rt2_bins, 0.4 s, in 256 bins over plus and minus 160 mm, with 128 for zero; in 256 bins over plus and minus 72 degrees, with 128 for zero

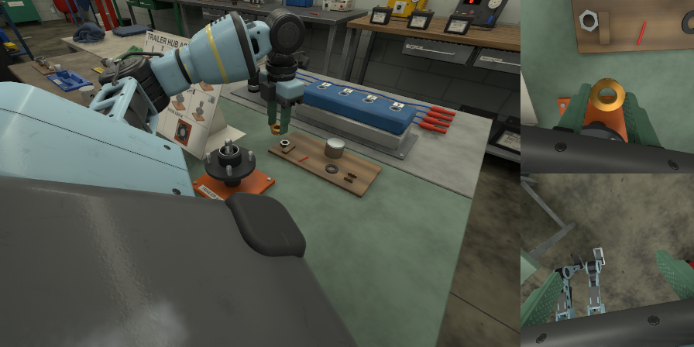R 444 -297 315, 0 0 -100, 0 -100 0, 110. L 413 550 130, 0 1 -100, 19 -98 -1, 39. Base. Head 67 42. Camera 166 77 437, 29 69 -67, 92 -39 0

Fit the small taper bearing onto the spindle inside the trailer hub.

0 128 128 128 128 128 128 0 66 111 160 128 128 128 188 128 128 128 128 128
